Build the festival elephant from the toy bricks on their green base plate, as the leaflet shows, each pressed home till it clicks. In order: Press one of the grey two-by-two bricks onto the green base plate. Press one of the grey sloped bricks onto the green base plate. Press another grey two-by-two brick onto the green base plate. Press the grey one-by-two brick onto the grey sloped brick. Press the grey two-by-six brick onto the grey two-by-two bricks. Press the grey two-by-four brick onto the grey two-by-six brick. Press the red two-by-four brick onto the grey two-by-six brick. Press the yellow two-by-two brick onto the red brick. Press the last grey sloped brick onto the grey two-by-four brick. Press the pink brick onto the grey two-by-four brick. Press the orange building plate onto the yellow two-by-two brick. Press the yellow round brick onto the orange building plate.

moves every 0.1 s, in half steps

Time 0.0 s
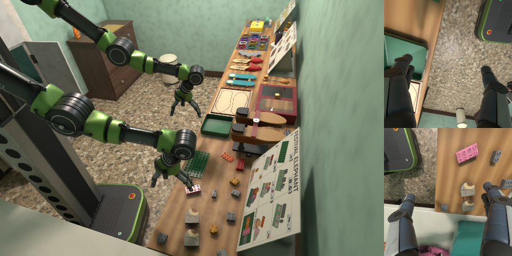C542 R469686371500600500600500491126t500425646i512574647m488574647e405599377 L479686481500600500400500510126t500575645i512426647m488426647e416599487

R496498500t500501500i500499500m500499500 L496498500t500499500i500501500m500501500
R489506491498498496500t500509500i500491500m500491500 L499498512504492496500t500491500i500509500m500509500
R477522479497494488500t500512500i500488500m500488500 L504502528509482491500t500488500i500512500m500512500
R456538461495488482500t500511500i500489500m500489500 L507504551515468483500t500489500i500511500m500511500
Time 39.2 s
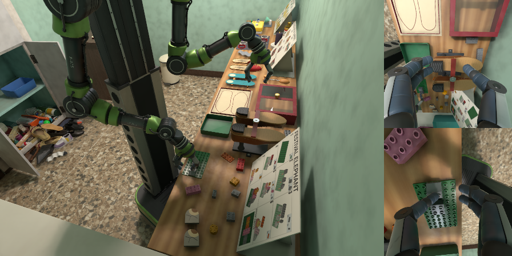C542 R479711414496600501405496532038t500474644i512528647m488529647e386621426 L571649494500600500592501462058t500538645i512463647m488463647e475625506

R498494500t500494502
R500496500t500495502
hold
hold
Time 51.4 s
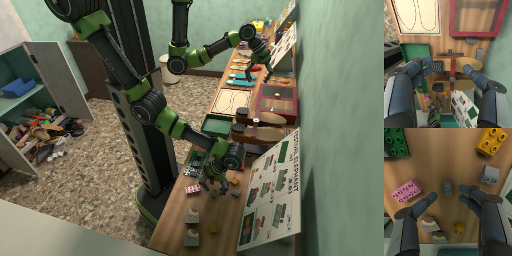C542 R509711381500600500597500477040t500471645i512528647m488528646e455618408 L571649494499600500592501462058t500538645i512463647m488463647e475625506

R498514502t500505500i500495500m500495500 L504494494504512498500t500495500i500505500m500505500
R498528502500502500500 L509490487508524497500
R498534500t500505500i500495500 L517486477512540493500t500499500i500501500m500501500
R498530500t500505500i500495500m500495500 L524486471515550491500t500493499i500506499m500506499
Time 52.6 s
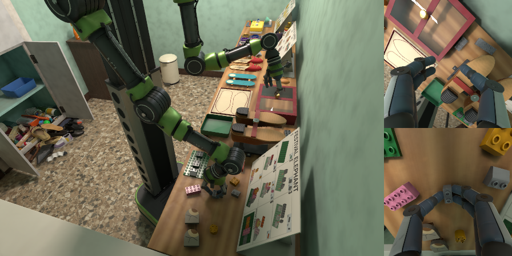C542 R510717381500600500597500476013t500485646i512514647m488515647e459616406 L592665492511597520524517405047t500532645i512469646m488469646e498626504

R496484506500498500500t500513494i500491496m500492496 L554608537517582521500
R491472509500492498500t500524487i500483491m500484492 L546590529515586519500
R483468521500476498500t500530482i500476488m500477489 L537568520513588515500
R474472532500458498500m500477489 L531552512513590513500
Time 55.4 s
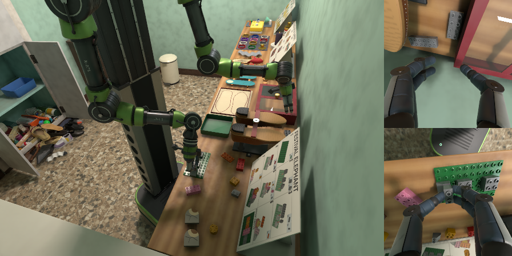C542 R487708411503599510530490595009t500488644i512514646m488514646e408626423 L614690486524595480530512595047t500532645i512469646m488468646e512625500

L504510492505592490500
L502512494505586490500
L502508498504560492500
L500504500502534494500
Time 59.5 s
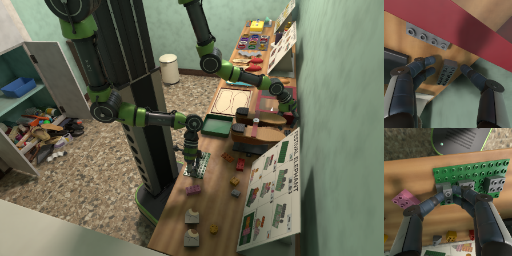C542 R488711411502600507531492595009t500487644i512513645m488513645e410626423 L612713475502595469600500506047t500532645i512468646m488468646e515624502

Rt500528484i500478490m500479490
hold
R496510500
R496500500
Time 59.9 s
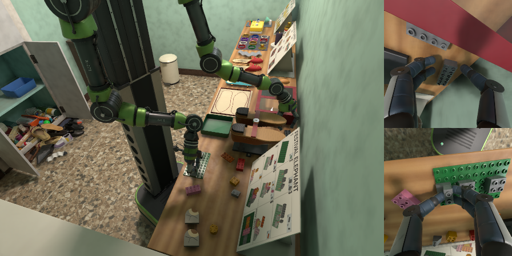C542 R488711411502600507531492595009t500488644i512513645m488514645e411626423 L612713475502595469600500506047t500532645i512468646m488468646e515624502

R496498500
R496498500
hold
hold
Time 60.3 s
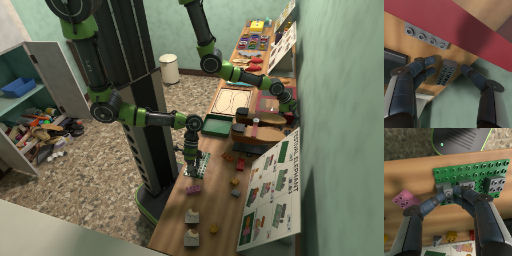C542 R488711411502600508531492595009t500488644i512514646m488514645e410626423 L612713475502595469600500506047t500532645i512468646m488468646e515624502

hold
R498498500
hold
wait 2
L501506484
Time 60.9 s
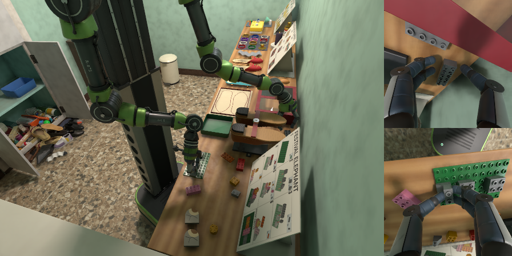C542 R488711411502600508531492595009t500488644i512514646m488514645e410626423 L612713475502595469600500506047t500532645i512468646m488468646e515624502

L502516470500502500500
L504520462
L504518466
L501512478
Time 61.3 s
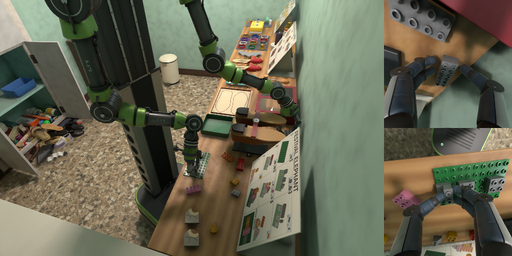C542 R488711411502600508531492595009t500488644i512514646m488514645e410626423 L613716469502595469600500505047t500532645i512468646m488468646e519623500

hold
hold
hold
Lt500497500i500504500m500504500
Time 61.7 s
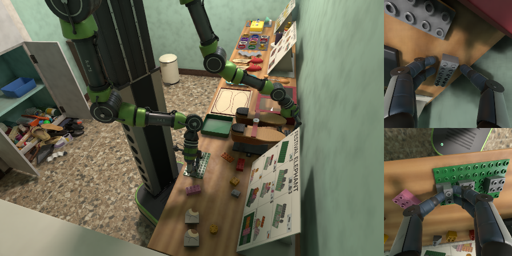C542 R488711411502600508531492595009t500488644i512514646m488514645e410626423 L613716468502595469600500505047t500532645i512469646m488469646e520623499

Lt500496500i500505500m500505500
hold
Lt500496500i500505500m500505500
L498498500t500496500i500505500m500505500
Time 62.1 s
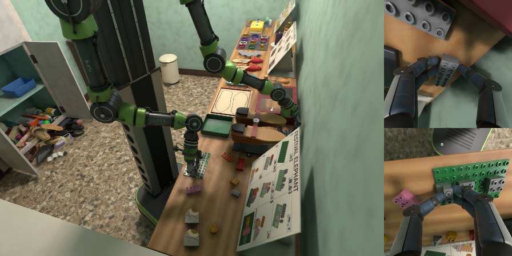C542 R488711411502600508531492595009t500488644i512514646m488514645e410626423 L613716468502595469600500505036t500528645i512474646m488474646e520623499

Lt500496500i500505500m500505500
Lt500496500i500505500m500505500
Lt500501500i500505500m500499500
Li500505500m500499500
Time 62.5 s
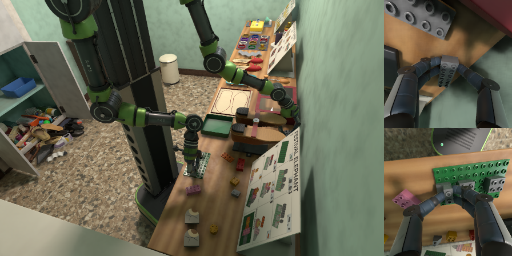C542 R488711411502600508531492595009t500488644i512514646m488514645e410626423 L613716468502595469600500505031t500526645i512479647m488476647e520623499

Li500501500
Lt500487497i500507498m500510498
Lt500476492i500516494m500519494
Lt500469486i500523490m500525490
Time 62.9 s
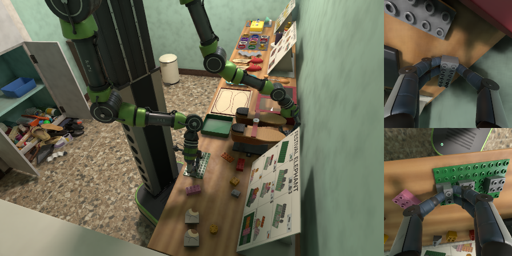C542 R488711411502600508531492595009t500488644i512514646m488514645e410626423 L613716468502595469600500505026t500523645i512481646m488478646e520623499

Li500524489
Lt500472487i500526489m500525490
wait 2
L498494506
L499488512
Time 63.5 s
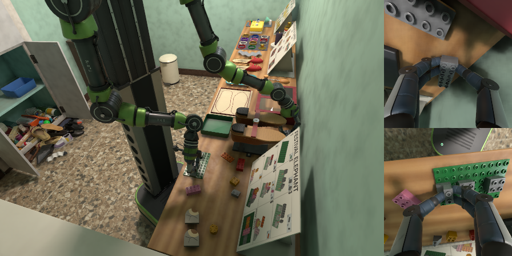C542 R488711411502600508531492595009t500488644i512514646m488514645e410626423 L613716469502595469600500505025t500522644i512480646m488478646e519623499

L499484518
L501482520
hold
hold
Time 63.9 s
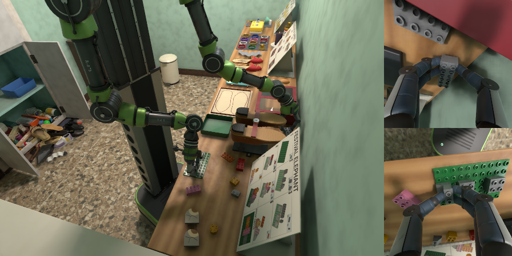C542 R488711411502600508531492595009t500488644i512514646m488514645e410626423 L613714471502595469600500505025t500522644i512480646m488478646e518623500

hold
hold
Rt500520490i500482492m500483493 L499482510498498500500
R498496502t500507497i500493498m500494498 L503464520494496500500
Rt500499500i500501500m500501500 L504442532492492501500
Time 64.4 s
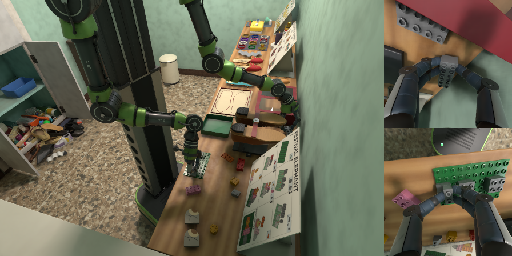C542 R488711411502600508531492595010t500487644i512514646m488514645e410626423 L614712472502595468600500506025t500522644i512480646m488478646e517623501

R498492502t500498500i500502500m500502500 L503426542488488501500
R498480500t500498500i500503500m500503500 L501404548486484501500
R496466498t500498500i500503500m500503500 L495386552484480501500
R488450493 L478370539484476501500
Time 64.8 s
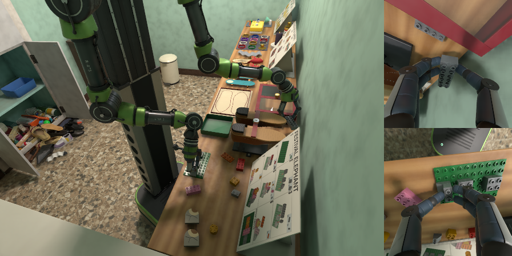C542 R488708411502600508531492595016t500484644i512517646m488517646e409626423 L614698480504592462599501514025t500522644i512480646m488478646e511625504

R479440483498498500500t500497500i500502500m500501500 L457362519486474503500
R458438463498490500500t500497500i500502500m500501500 L431372486490476503500
R440444442496482500500t500496501m500501501 L409388456496478504500
R425452425494474502500m500502501 L392412427500480506500
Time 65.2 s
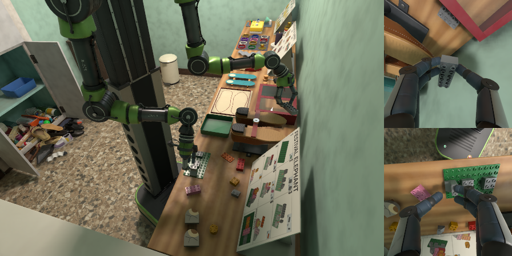C542 R482699406502600507527493596021t500481644i512519646m488519646e401625424 L606677480509590457596504528025t500522644i512480646m488478646e497626504

R419460413490466501500i500501500 L385428411504482506500
R420464409490462501500 L382446400506482506500
R422464407490462499500t500499500 L382460394505482508500
R427464413492464499500 L385474390505482508500
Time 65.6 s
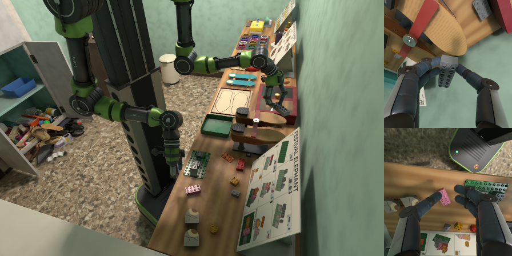C542 R470692392500600503507497600024t500479645i512520646m488520647e389621432 L587667464510591460592506538025t500522644i512480646m488478646e484626508

R435464420494468498500 L387484389505482510500
R446468430494472500500 L389496385505480512500
R458474443496476500500 L391506383505476514500
R472484462496484502500 L395520379503472516500t500473488i500526488m500526489
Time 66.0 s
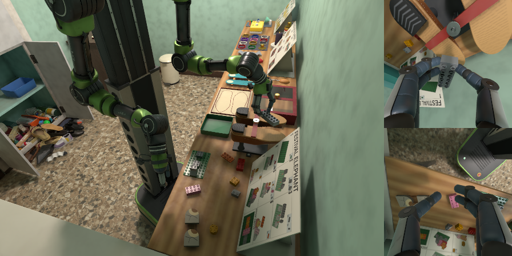C542 R460687380500600501490499600024t500479645i512520646m488520647e387619444 L569665446509593465587510549025t500522644i512480646m488478646e484626513

L399532379499466518500
L403550380495460520500
L409564384493452522500
L411580390489444521500
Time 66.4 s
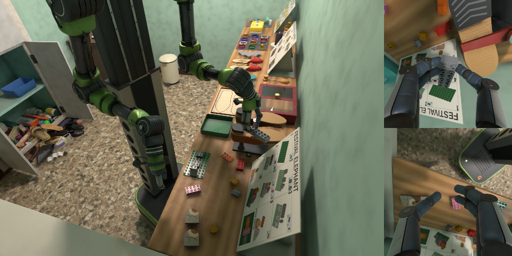C542 R458686377500600500487500599024t500479645i512520646m488520647e388618446 L553672426508593465572519566025t500522644i512481646m488478646e491626508

L414590398487434519500
L415596412487424515500
L416596429487416511500
L415588451492410507500
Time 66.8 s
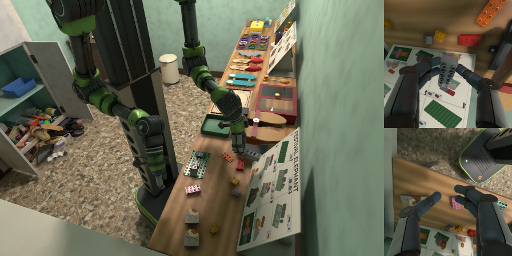C542 R458686377500600500487500599024t500479645i512520646m488520647e388618446 L540687411515591463539529587025t500522644i512481646m488478646e495626498

L416576469496408504500
L415560487502408502500
L414546499506408500500
L413532511512408503500
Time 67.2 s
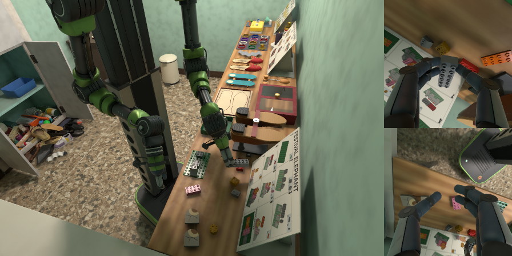C542 R458686377500600500487500599024t500479645i512520646m488520647e388618446 L526698407532591474489531595025t500522644i512481646m488478646e496625488

L411524518516410505500
L410516526518410507500
L410512530517410511500
L410508534517410513500
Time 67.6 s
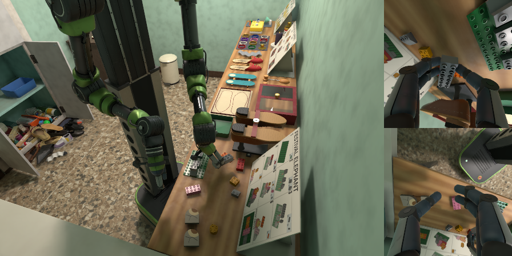C542 R458686377500600500487500599024t500479645i512520646m488520647e388618446 L514702410537593497448523582025t500522644i512481646m488478646e495623480

L409506538517414517500
L413506539515420517500
L421508537513430517500t500474489i500527488
L432514532509444515500
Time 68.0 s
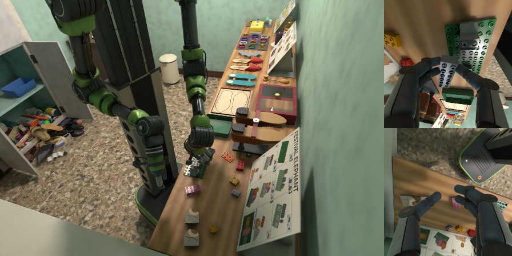C542 R458686377500600500487500599024t500479645i512520646m488520647e388618446 L497703417523595523412510547025t500522644i512481646m488479646e495623479

L442518524505460512500
L463518516501476508500
L479516511
L492512505
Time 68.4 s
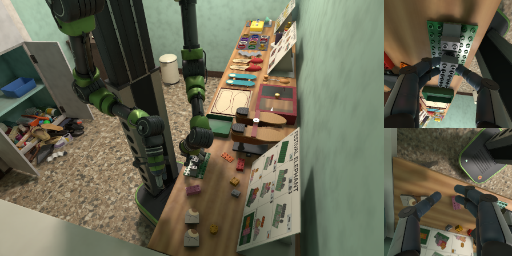C542 R458686377500600500487500599024t500479645i512520646m488520647e388618446 L490706420514595528405505531025t500522644i512481646m488479646e494623480

L498510504
hold
hold
hold
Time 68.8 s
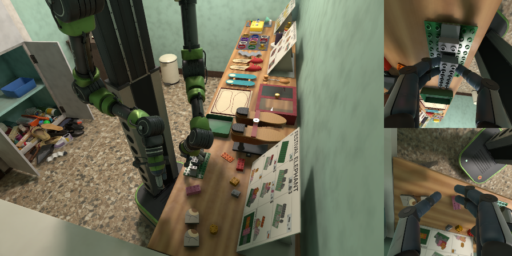C542 R458686377500600500487500599024t500479645i512520646m488520647e388618446 L490707421513595528405505530025t500522644i512481646m488479646e494623480

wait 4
R502498504 L502500502
hold
hold
L500500502
hold
hold
L502502504500490500500
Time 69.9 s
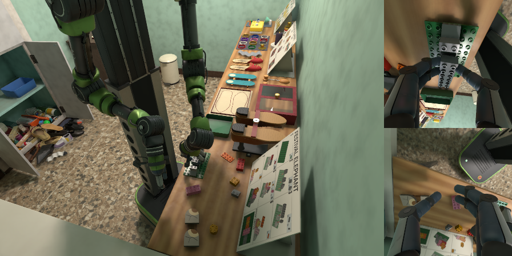C542 R459686377500600500487500599024t500479645i512520646m488520647e388618446 L490708421513595528405505530025t500522644i512481646m488479646e494623480

L506506504500482500500
L506508504500482500500
L504508502
L500508502
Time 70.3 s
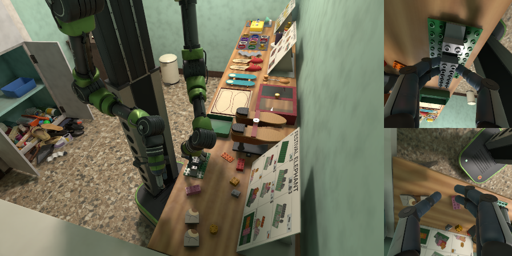C542 R459686377500600500487500599024t500479645i512520646m488520647e388618446 L491709421511595529403504522025t500522644i512481646m488479646e495623481

L500508502
hold
L500504502
hold
L500504502
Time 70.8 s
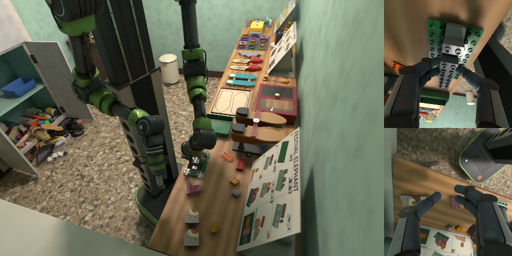C542 R459686377500600500487500599024t500479645i512520646m488520647e388618446 L491709421511595529402505522026t500522644i512481646m488479646e495623480

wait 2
Lt500486496i500514495m500514496
L500502502t500499500i500501500m500501500
Lt500501500i500499500m500499500
L500498502t500502500i500497500m500497500
L500486502t500503500i500497500m500497500
L502472504t500503500i500496500m500496500
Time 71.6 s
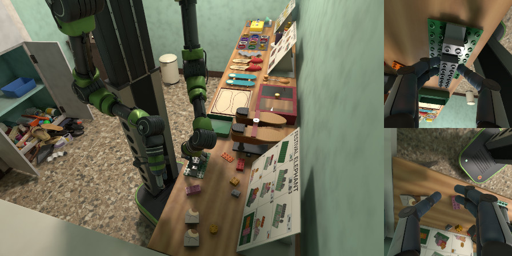C542 R459686377500600500487500599024t500479645i512520646m488520647e388619446 L491709421511595529402505522033t500526645i512477647m488475647e495623481

L509462509t500503500
L519460517t500501500i500495500
L533470524t500501501
L542484533t500501501m500499500
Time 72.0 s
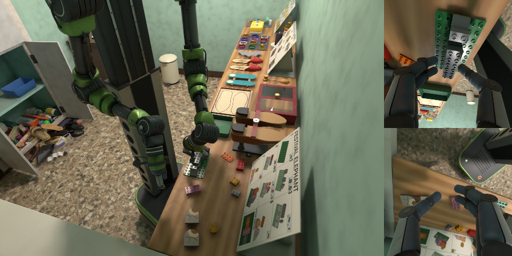C542 R459686377500600500487500599024t500479645i512520646m488520647e388618446 L494703423511595529402504522038t500528645i512473647m488473647e495624485

L542500531
L536508526t500501500
L523514517
L511516509
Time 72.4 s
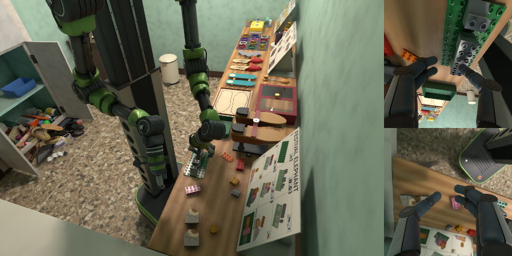C542 R459686377500600500487500599024t500479645i512520646m488520647e388618446 L500704427511595529402504521040t500529645i512472647m488472647e496625488

L502520504
L500522502
L500524502
L500528502
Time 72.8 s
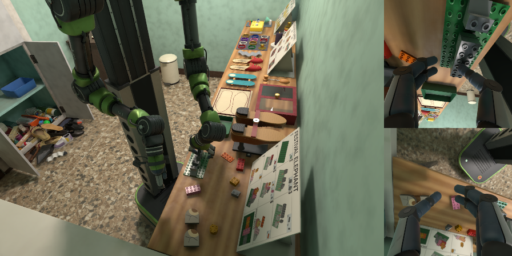C542 R458686377500600500487500599024t500479645i512520646m488520647e388618446 L500706427510595530402503522038t500528644i512472647m488472647e496625487

L502526502t500502502
Lt500503502
L502508500t500504503
L502498502
